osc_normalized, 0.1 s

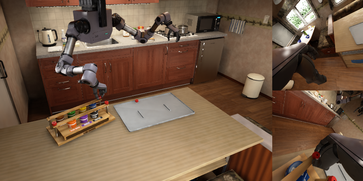R 413 -398 965, 1 2 -100, -20 98 1, 22, tips 15 28 124, 22 65 125, 5 65 125, -11 40 66, -27 38 59. L 539 459 1214, 0 1 -100, -100 -1 0, 66, tips 15 -6 125, 24 -88 125, 5 -87 126, -11 -40 66, -27 -38 59. Base. Camera 1322 -1232 1673, -51 72 -48, 81 58 1

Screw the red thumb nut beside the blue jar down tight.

[0.003, 0.001, 0.000, 0.005, -0.003, 0.011, 0.86, 0.006, 0.069, -0.018, -0.001, -0.034, -0.011, 0.000, -0.032, -0.012, 0.001, 0.007, -0.004, 0.000, 0.000, -0.007, 0.000, 0.000, 0.000, 0.000, 0.000, 0.000, -0.38, 0.000, 0.000, 0.000, 0.000, 0.000, 0.000, 0.000, 0.000, 0.000, 0.000, 0.000, 0.000, 0.000, 0.000, 0.000, 0.000, 0.000, 0.000]
